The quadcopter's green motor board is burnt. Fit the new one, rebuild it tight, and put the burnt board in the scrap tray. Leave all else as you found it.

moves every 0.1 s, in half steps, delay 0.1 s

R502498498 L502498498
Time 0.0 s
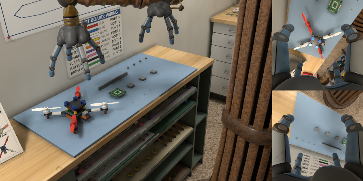C529 R526626616500600500413500450195t500390679i609500679m500609679r391500679e630562609 L436625525500600500587500550196t500610679i610500679m500390679r390500679e536559554

L502498500
L504498502 B499501500
L506498505 B498502501
L505500507 B497503501
L505500509 B496504501
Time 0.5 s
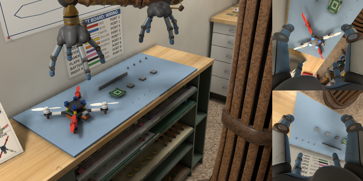C529 R526626615500600500413500450195t500390679i609500679m500609679r391500679e630562608 L436625526500600500587500550196t500610679i610500679m500390679r390500679e536559553

L505498514 B496505501
L506498517 B495505501
L506498521500502500500 B494506502
L508498523 B493507502
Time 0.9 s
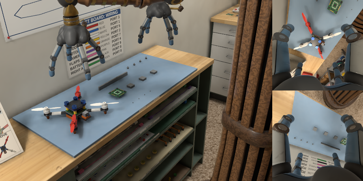C529 R525626612500600500414500450195t500390679i609500679m500609679r391500679e629562606 L436625526500600500586500551196t500610679i610500679m500390679r390500679e537558552

L510498525 B493508502
L510500527 B492508502
L509498529500502500500 B491509503
L509498531 B490510503
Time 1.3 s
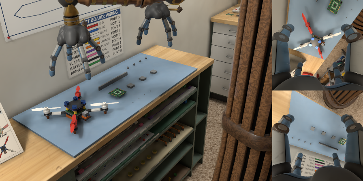C529 R523626607500600500414500449195t500390679i609500679m500609679r391500679e627562601 L436626526500600500586500550196t500610679i610500679m500390679r390500679e538557548

L511498531 B490510503
L511498533 B490511503
L511498537502502500500 B489511503
L510500539 B489511503
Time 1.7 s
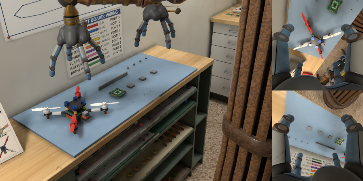C529 R520626601500600500414500448195t500390679i609500679m500609679r391500679e624562596 L436625526500600499586500550196t500610679i610500679m500390679r390500679e539555543

L513498537500502500500 B489512503
L513498537 B488512503
L513498537 B488512503
L513498537500502500500 B488512503
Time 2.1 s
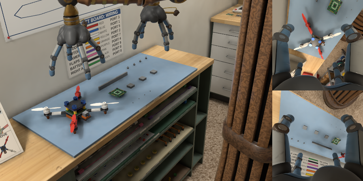C529 R517626592500600500415500447195t500390679i609500679m500609679r391500679e620562587 L436626526500600499587500550196t500610679i610500679m500390679r390500679e540553536

L512498539 B489512503
L512500539502502500500 B489512504
L512498539 B488512504
L513498537500502500500 B488512503
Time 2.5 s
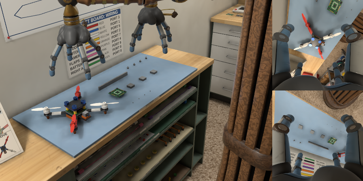C529 R514626585500600500415500447195t500390679i609500679m500609679r391500679e618562582 L436626526500600500587500550196t500610679i610500679m500390679r390500679e540551531

L511498533e507486513 B489511503
L511498533 B490511503
L513498535 B490510503
L511498533500502500500 B490510502
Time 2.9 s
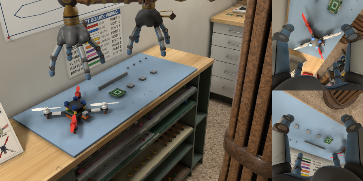C529 R511626577500600500416500446195t500390679i609500679m500609679r391500679e615562576 L436625526500600500587500550196t500610679i610500679m500390679r390500679e540549526

L509500529 B491510502
L510498527 B492509502
L508498525 B492508503
L508498523502502500500 B492507503
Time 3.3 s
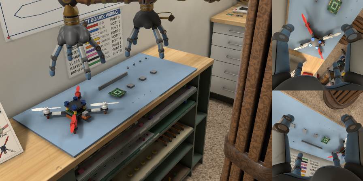C529 R509626571500600500416500445195t500390679i609500679m500609679r391500679e613562570 L436626527500600499587500550196t500610679i610500679m500390679r390500679e540547521

L508498521 B493507502
L508498519 B495506501
L506498517 B495505501
L505500513 B496504501
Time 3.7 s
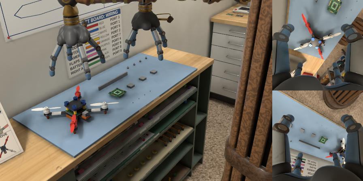C529 R507626566500600500417500445195t500390679i609500679m500609679r391500679e611562565 L436625526500600500587500550196t500610679i610500679m500390679r390500679e540546517

L505498509 B497503501
L504498504 B498502501
L504498502 B498502501
hold
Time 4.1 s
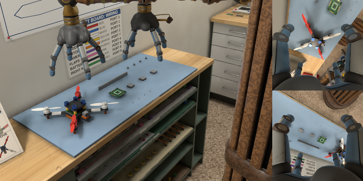C529 R507626564500600500417500444195t500390679i609500679m500609679r391500679e611562564 L436625526500600500587500550196t500610679i610500679m500390679r390500679e540546516

hold
L500500498
hold
hold
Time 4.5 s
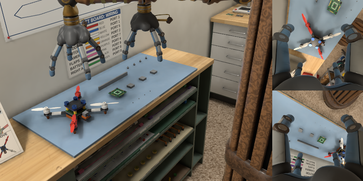C529 R506626564500600500417500444195t500390679i609500679m500609679r391500679e611562564 L436625526500600500587500550196t500610679i610500679m500390679r390500679e540546515

hold
hold
R502508498e496506502 L502508498e494508501
R502522498e496522502 L500522498e494524501
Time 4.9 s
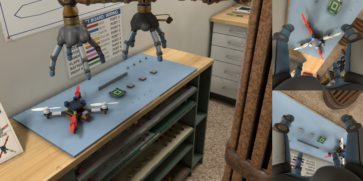C529 R506626564500600500417500444195t500390679i609500679m500609679r391500679e611562564 L436626526500600500587500550196t500610679i610500679m500390679r390500679e540546515

R500538498e496536502 L500538498e494538501
R500548498e496542500 L500548498e494544499
R500550498e496542500 L502550498e494544499
R502546498e496540500 L502546498e494544499
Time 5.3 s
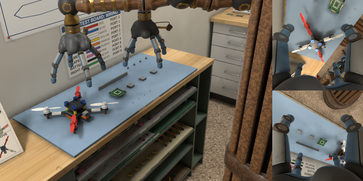C529 R506637564500600500417500444195t500390679i609500679m500609679r391500679e611572563 L436637526500600500587500550196t500610679i610500679m500390679r390500679e539556515

R502540496e496538502 L500540498e494540499
R502536496e496536502 L500536496e494538501
R500534498e496536504 L502534498e494538501
R500526498e495536506 L502526498e495536506
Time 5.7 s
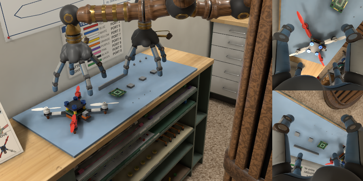C529 R507645564500600500417500444195t500390679i609500679m500609679r391500679e611579563 L436644526500600500587500550196t500610679i610500679m500390679r390500679e539562515

R500512498e495522506 L500512498e495522506
hold
hold
hold
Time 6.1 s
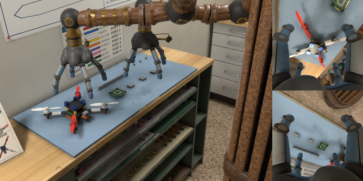C529 R506647564500600500417500444195t500390679i609500679m500609679r391500679e611584564 L436647526500600500587500550196t500610679i610500679m500390679r390500679e540567515

hold
R506500503 L500500498500508500500t500498500i498500500m500502500r502500500
R513498507 L500502498500516500500t500492500i492500500m500508500r508500500
R523496514 L502502496500530500500t500488500i488500500m500512500r512500500
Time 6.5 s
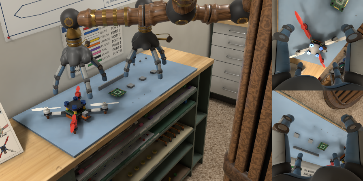C529 R507647564500600500417500444195t500390679i609500679m500609679r391500679e611584564 L436647526500600500589500546196t500608679i608500679m500392679r392500679e539568515

R532494521 L505502494500546500500t500489500i489500500m500511500r511500500
R545490530 L503502494502564500500t500492500i489500500m500511500r511500500
R555488537 L503504492502578500500t500495500i489500500m500511500r511500500
R562490542 L501506490500588500500t500495500i489500500m500511500r511500500e490544457
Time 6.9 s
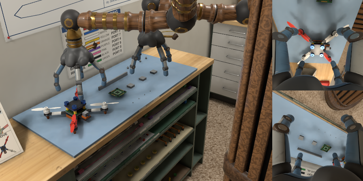C529 R515646570500600500417500444195t500390679i609500679m500609679r391500679e618585564 L436648525500600500600500508169t500595679i594500679m500406679r406500679e540574510

R566490546 L501508490500596500500t500494500i489500500m500511500r511500500e486544453
R568488549 L503508490502600500500t500493500i489500500m500511500r511500500e485548448
R568488549 L503506490502600500500t500492500i489500500m500511500r511500500e481548444
R568488549 L503506490502600500500t500492500i489500500m500512500r511500500e477544442
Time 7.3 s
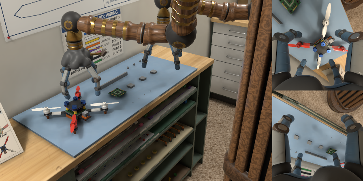C529 R530643581499600500417499444195t500390679i609500679m500609679r391500679e631586565 L437649524500600500579500439148t500587679i580500679m500420679r420500679e538584499

R568486549 L501506490502600500500t500491500i488500500m500512500r512500500e475540443
R568488549 L501508490502598498500t500491500i488500500m500512500r512500500e473538443
R568488549 L501508490500598498500t500491500i488500500m500512500r512500500e471534445
R568488549 L501508490502600500500t500491500i488500500m500512500r512500500e473530447
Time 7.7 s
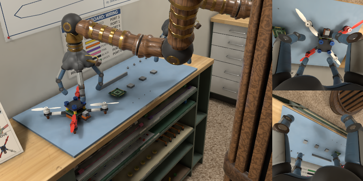C529 R544641592499600500417499444195t500390679i609500679m500609679r391500679e643585565 L437651522500600500514500401122t500576679i566500679m500434679r434500679e533594485

R568488549 L503506490502600500500t500489500i488500500m500512500r512500500e475526449
R568486549 L501506490502598500500t500488500i488500500m500512500r512500500e474522453
R568486549 L501506490502600500500t500488500i487500500m500513500r513500500e476518458
R568488549 L501506490502600500500t500488500i487500500m500513500r513500500e477514462
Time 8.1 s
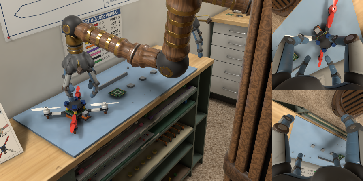C529 R559638603500600500417499444195t500390679i609500679m500609679r391500679e655582565 L437653521500600500442500419095t500562679i552500679m500448679r448500679e528601473

R566488546 L501506490502598500500t500487500i487500500m500513500r513500500e481512466
R562488544 L503506490502598500500t500487500i487500500m500513500r513500500e483510470
R557488539 L503506490502596500500t500487500i487500500m500513500r513500500e484508474
R547490533 L501506490502586500500t500487499i487500499m500513499r513500499
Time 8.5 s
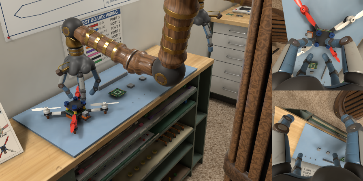C529 R574636613500600500417500444195t500390679i609500679m500609679r391500679e664579565 L438654519500600500402500482063t500546679i537500679m500464679r463500679e524604464

R536492525 L501506490500572500500t500487499i493500499m500507499r507500499
R523494514 L501506492500554500500t500487500i494500500m500505500r506500500
R513496507 L499504494502540500500t500492500i499500500m500501500r501500500
L499502494502524500500t500499499i493500498m500507498r507500498
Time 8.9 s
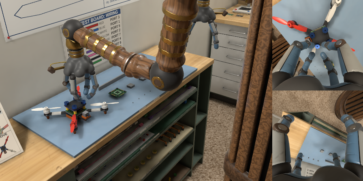C529 R581635619500600500417500444195t500390679i609500679m500609679r391500679e669577565 L438655518500600500405500531038t500530679i527500679m500473679r473500679e522605459

R500496498 L501500494500510500500t500498500i499500500m500501500r501500500
Lt500498500i498500499m500502499r502500499
R500498496 Lt500494499i495500498m500505498r505500498
Lt500499500i501500500m500499500r499500500
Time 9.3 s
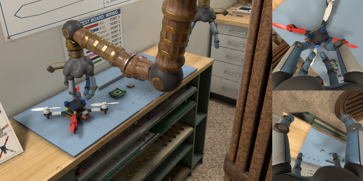C529 R581635619500600500417500444195t500390679i609500679m500609679r391500679e670576565 L438656518500600500408500539032t500527679i524500678m500476678r476500678e521606458

Lt500499500i499500500m500501500r501500500
Lt500500501i504500502m500496502r496500502
hold
Li502500501m500498501r498500501
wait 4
R499496494 L501498494
hold
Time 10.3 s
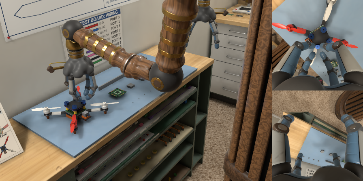C529 R581635619500600500417500444195t500390679i609500679m500609679r391500679e670576564 L438656518500600500408500538031t500525679i525500679m500475679r475500679e521606458

hold
L498500498
R500498498
L500502498
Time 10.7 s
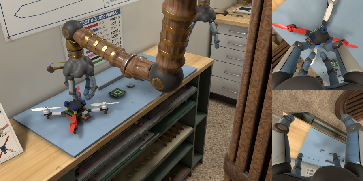C529 R581635619500600500417500444195t500390679i609500679m500609679r391500679e670577564 L438655517500600500408500538031t500525679i525500679m500475679r475500679e521606458

L500504498
L500510498
L498516498
L498520496
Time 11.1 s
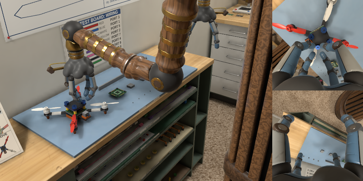C529 R581635619500600500417500444195t500390679i609500679m500609679r391500679e670576564 L438657518500600500408500538031t500525679i525500679m500475679r475500679e521606457

L500522498
L500520498
L500512498
L500506496
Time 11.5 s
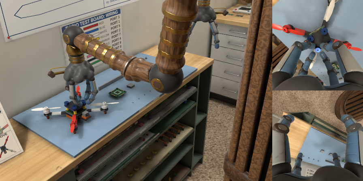C529 R581635619500600500417500444195t500390679i609500679m500609679r391500679e670576564 L438661518500600500408500538031t500525679i525500679m500475679r475500679e521606456

L500504496
hold
Lt500501500
Li501500500
L500502498t500496500i496500500m500505500r505500500
L500498498
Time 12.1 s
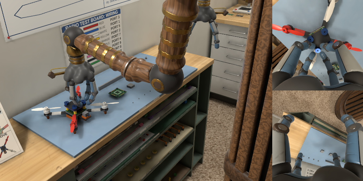C529 R581635619500600500417500444195t500390679i609500679m500609679r391500679e670576565 L438662518500600500408500538029t500524678i524500678m500476679r476500679e521606456

L500496496m500506500r506500500
Lt500496500i495500500m500506499r506500499
Lt500496500i495500500m500506500r506500500
L500498498t500496500i495500500m500505500r501500500
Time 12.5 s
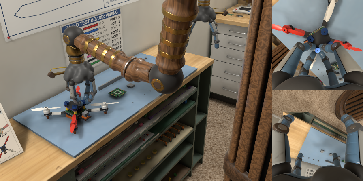C529 R581635619500600500417500444195t500390679i609500679m500609679r391500679e670576565 L438661518500600500408500538018t500520679i520500679m500482679r481500679e521606456

Lt500501500i495500500m500500499
Lt500498498i496500498m500505497r506500497
Lt500494497i493500495m500509495r511500495
Lt500493497i492500495
Lm500509496
L500498498500478500500r510500495e505496514
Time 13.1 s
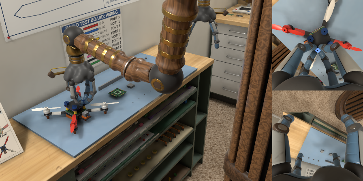C529 R581635619500600500417500444195t500390679i609500679m500609679r391500679e670576564 L438661518500600500408500538015t500518679i517500679m500483679r482500679e521606456

L500500498500438500500
L500500498500412500500t500494497i491500495m499510494r511501494
L500498498500402500500t500493497i489499494m498512494r512501494e512494523
L500500498500400500500t500492496i488499493m497512493r513502493
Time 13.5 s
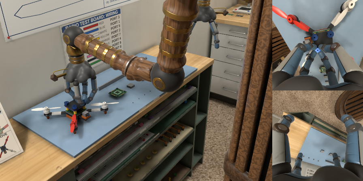C529 R581635619500600500417500444195t500390679i609500679m500609679r391500679e670576564 L438661518500600500400500500015t500518679i517501679m501483679r483499679e523606458

L500500498500400500500
L500498498500398498500e515490536
L500498500500396498500m498512494
L500498500500396500500e522484546
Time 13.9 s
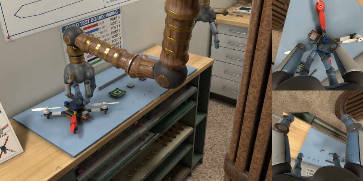C529 R581635619500600500417500444195t500390679i609500679m500609679r391500679e670576564 L438661518500600500428501430015t500518679i517500678m501484679r483500679e526604463

L500498498498396500500
L500498500498394500500e523476556
L498498500500392500500
L498498498500392500500e524468568
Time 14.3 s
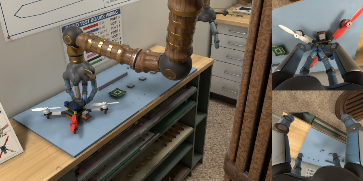C529 R581635619500600500417500444195t500390679i609500679m500609679r391500679e670576564 L438661518500600500501500400014t500518679i517500678m501484679r483500679e531601472

L498498498500392500500
L498498498498392500500e519456576
L498498498498392498500
L498498498500392500500
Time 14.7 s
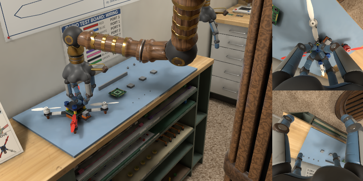C529 R581635619500600500417500444195t500390679i609500679m500609679r391500679e670576564 L438661518500600501574500433014t500518679i517500678m501484679r483500679e537594486

L498498498500392500500i488498494m497512494e509446571
L498498496498392500500
L496498498498392500500
L496498496498392500500
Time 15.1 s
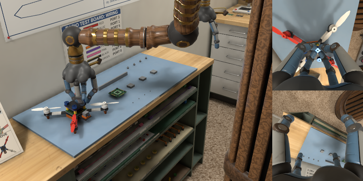C529 R581635619500600500417500444195t500390679i609500679m500609679r391500679e670576564 L438661518501600501598499519014t500518679i517500679m500484679r483500679e540579504

L498498496498392500500e494438562
Re499494508 L498498496498392502500
L498498496500392502500
L498498496500390500500
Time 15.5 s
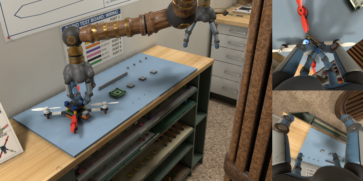C529 R581635619500600500417500444195t500390679i609500679m500609679r391500679e670576565 L438661518501600500561499579014t500518679i517500679m500484679r483500679e539569514

L498498496498390500500
L498500496498392500500
L498500496500394500500
L500498496500396500500
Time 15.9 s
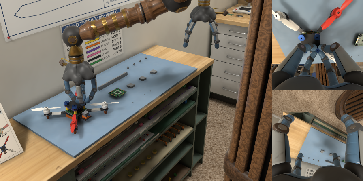C529 R581635619500600500417500444195t500390679i609500679m500609679r391500679e670576565 L438661518501600501473500596014t500518679i516500678m499484679r483500679e534554525

L500498496498398500500e473444530
L500500496498398500500
L500498496498396500500
L500498496498398500500i490499495m500511494r513501494
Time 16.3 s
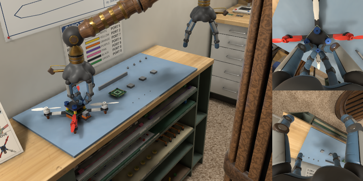C529 R581635619500600500417500444195t500390679i609500679m500609679r391500679e670576565 L438661518500600501418500558014t500518679i516500678m499484679r482501679e530545530

L500498498500422500500t500496498i495500497m500505497r506500497
L500498498500462500500t500501500i500501500m500501500r500500499
L500498496500488500500i501500500m499499500r499500500
Lt500502500i501500500m499499500r498501500
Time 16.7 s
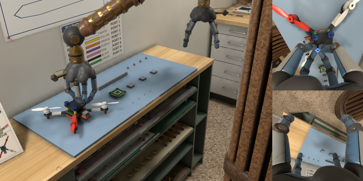C529 R581635619500600500417500444195t500390679i609500679m500609679r391500679e670576565 L438661518500600501400500505016t500518679i517500679m500483679r482500680e526537533

L498498498t500502500i502499500m499498500r498501500
Lt500503499i503500499m500497499r497500499
Lt500504500i505500500m500494499r496500499
hold
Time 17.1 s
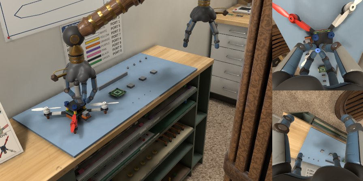C529 R581635619500600500417500444195t500390679i609500679m500609679r391500679e670576565 L438661518500600500400500504021t500521679i519500679m499481679r479501679e526537533

L500500496500510500500t500501500
L500500498500548500500m501499500
L500500498500584500500e517536486
L500498498500600500500
